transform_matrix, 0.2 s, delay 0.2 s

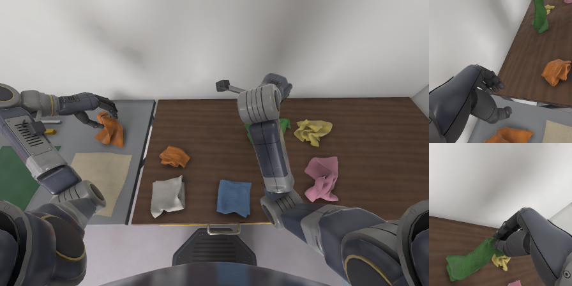R 518 -164 1078, 35 -19 -92, 80 -45 40, 0, tips 16 39 125, 22 52 126, 5 50 127, -13 47 121, -27 49 109. L 495 372 1002, 15 -19 -97, -61 75 -25, 40, tips 15 -19 125, 21 -74 126, 4 -75 125, -12 -75 122, -28 -77 109. Base. Head 0 57. Camera 103 1 1471, 54 0 -84, 0 -100 0
right matrix: 0.491 0.799 0.346 0.518 0.871 -0.452 -0.192 -0.164 0.003 0.396 -0.918 1.078; gripper: 0.000; thumb: 0.016 0.039 0.125; index: 0.022 0.052 0.126; middle: 0.005 0.050 0.127; ring: -0.013 0.047 0.121; little: -0.027 0.049 0.109
left matrix: -0.779 -0.609 0.150 0.495 -0.627 0.754 -0.195 0.372 0.005 -0.246 -0.969 1.002; gripper: 0.040; thumb: 0.015 -0.019 0.125; index: 0.021 -0.074 0.126; middle: 0.004 -0.075 0.125; ring: -0.012 -0.075 0.122; little: -0.028 -0.077 0.109
base: 0.000 0.000 0.000
head: -0.001 1.001

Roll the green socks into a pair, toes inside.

right matrix: 0.549 0.767 0.332 0.519 0.836 -0.505 -0.215 -0.169 0.002 0.395 -0.918 1.074; thumb: 0.020 0.081 0.101; index: 0.018 0.029 0.114; middle: 0.005 0.036 0.119
left matrix: -0.779 -0.609 0.150 0.495 -0.627 0.754 -0.194 0.372 0.005 -0.245 -0.969 1.002; gripper: 0.039; ring: -0.012 -0.076 0.122; little: -0.028 -0.078 0.109
